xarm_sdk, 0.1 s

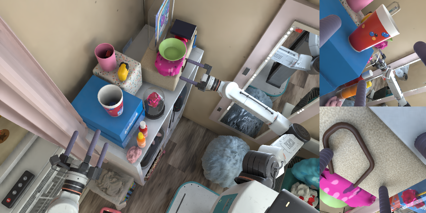R 538 -554 53, 99 12 6, 6 1 -100, 112. L 658 -10 295, 26 -96 -11, -37 -20 91, 116. Camera 375 87 1094, 16 -36 -92, -88 -48 4
right.set_servo_cartesian([537.6, -553.9, 53.3, -86.7, 0.0, -83.2])
right.set_gripper_position(819)
left.set_servo_cartesian([657.9, -9.5, 295.0, 96.7, -23.9, 12.3])
left.set_gripper_position(850)

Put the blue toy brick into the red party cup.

right.set_servo_cartesian([548.6, -544.2, 53.9, -86.7, 0.1, -85.7])
left.set_servo_cartesian([658.0, -9.4, 295.0, 96.6, -23.8, 12.3])
